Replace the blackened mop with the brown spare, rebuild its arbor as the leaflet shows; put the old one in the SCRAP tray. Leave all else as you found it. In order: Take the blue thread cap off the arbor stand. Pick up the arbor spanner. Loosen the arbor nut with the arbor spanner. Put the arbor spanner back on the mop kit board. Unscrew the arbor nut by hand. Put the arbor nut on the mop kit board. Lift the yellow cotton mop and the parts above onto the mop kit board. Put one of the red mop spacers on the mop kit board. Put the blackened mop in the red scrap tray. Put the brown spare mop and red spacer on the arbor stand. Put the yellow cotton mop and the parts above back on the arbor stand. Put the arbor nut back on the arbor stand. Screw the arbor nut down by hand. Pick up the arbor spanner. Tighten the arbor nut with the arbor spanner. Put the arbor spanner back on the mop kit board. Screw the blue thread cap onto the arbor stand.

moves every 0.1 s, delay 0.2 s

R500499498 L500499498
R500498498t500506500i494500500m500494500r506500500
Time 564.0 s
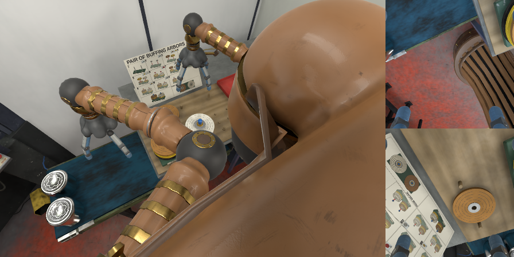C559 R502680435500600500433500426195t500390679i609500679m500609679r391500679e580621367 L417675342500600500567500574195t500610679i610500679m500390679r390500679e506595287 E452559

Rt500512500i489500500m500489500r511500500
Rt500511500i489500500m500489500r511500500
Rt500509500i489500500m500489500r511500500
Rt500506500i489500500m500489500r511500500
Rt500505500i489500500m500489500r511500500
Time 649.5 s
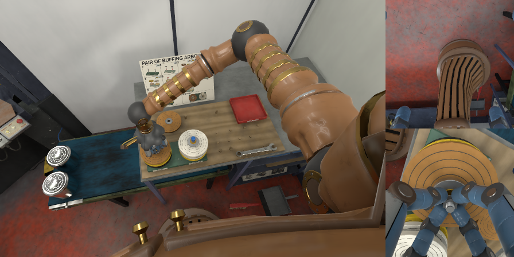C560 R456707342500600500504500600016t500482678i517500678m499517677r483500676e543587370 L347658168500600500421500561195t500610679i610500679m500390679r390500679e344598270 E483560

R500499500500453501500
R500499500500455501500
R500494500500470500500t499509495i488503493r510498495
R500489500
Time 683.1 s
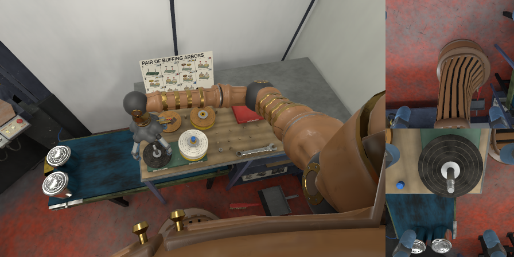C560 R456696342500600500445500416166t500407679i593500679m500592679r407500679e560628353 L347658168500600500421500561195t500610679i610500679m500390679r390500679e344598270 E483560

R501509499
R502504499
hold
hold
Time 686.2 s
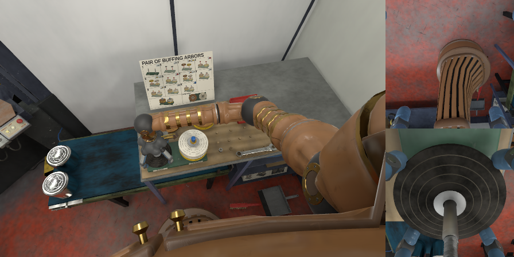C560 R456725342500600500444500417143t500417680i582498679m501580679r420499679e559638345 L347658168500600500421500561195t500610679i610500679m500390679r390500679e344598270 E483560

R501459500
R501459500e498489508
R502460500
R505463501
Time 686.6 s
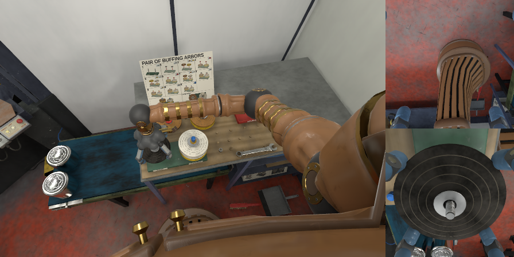C560 R456708342500600500444500417143t500418679i582499679m500580679r420499679e560632350 L347658168500600500421500561195t500610679i610500679m500390679r390500679e344598270 E483560

R509467504
R521477511
R533487519
R542496523
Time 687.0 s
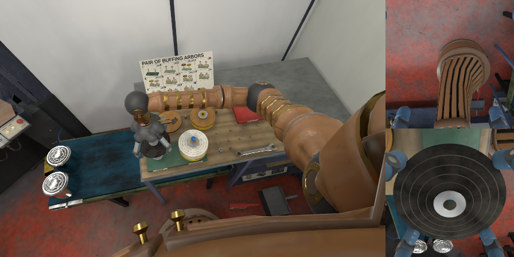C560 R458691344500600500444500417143t500417679i582499679m500580679r420498679e565627353 L347658168500600500421500561195t500610679i610500679m500390679r390500679e344599270 E483560

R545501526
R546503527
R546503527
R546503527
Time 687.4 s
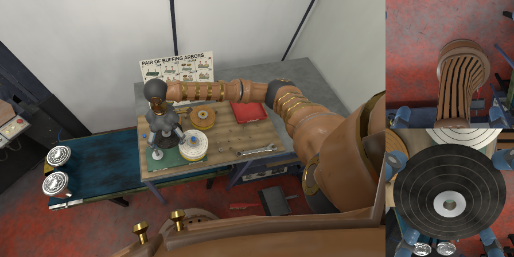C560 R474690353500600500444500417143t500417679i582499679m500580679r420498679e579625352 L347658168500600500421500561195t500610679i610500679m500390679r390500679e344599270 E483560

R545503527500499500500
R545502526i463503496r537503495
R546503526500500499500
R547503528e530493488
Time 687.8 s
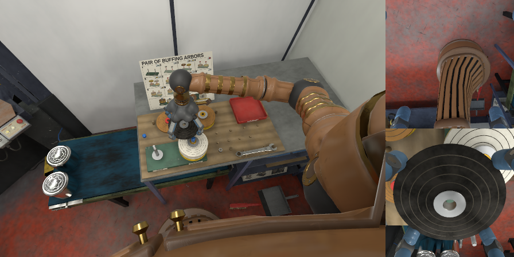C560 R493692366499600500445500416143t500417679i582499679m500580679r420498679e597621348 L347658168500600500421500561195t500610679i610500679m500390679r390500679e344599270 E483560

R546504527
R545507526
R546509526
R545512526
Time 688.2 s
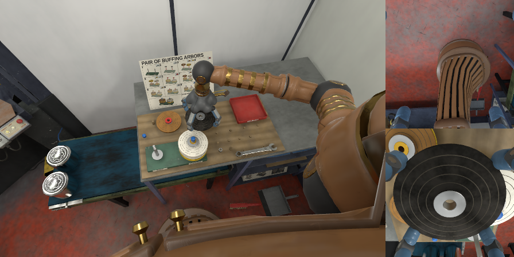C560 R513693378500600500445500416143t500417679i582499679m500580679r420499679e612617342 L347658168500600500421500561195t500610679i610500679m500390679r390500679e344598270 E483560

R544514526
R544514526
R544514526
R544515525
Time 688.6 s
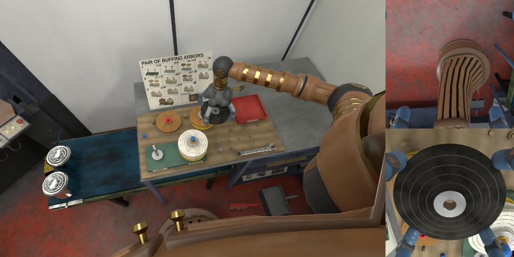C560 R533699390500600499445500416143t500417679i582499679m500580679r420499679e621614336 L347658168500600500421500561195t500610679i610500679m500390679r390500679e343598270 E483560

R544516525
R543515525
R543515525
R544515525e501502497
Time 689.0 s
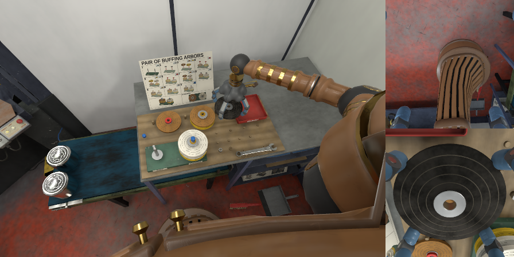C560 R552706402500600499445499416143t500417679i582499679m500580679r420499679e627613333 L347658168500600500421500561195t500610679i610500679m500390679r390500679e343598270 E483560

R543515525i463504496
R542514524
R540515524
R532521519
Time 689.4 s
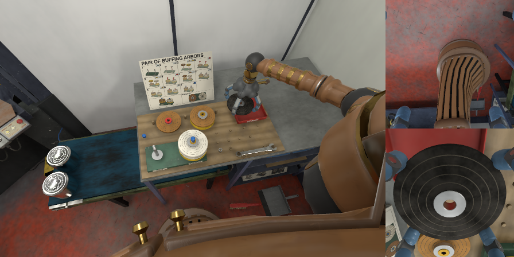C560 R571714413500600499445499416143t500417679i582499679m500580679r420499679e628613331 L347658168500600500421500561195t500610679i610500679m500390679r390500679e343599270 E483560

R522526512
R511523506
R504516502
R500508499
